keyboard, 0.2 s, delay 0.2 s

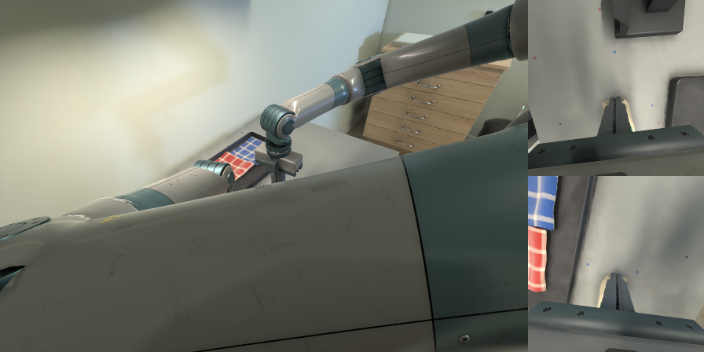R 18 584 555, -1 100 0, 84 0 -54, 2. L -115 582 350, 0 100 0, -83 0 55, 2. Base. Camera 1378, -3 67 74, 100 5 0

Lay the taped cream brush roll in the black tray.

R> r4 x2 L> r4 x2
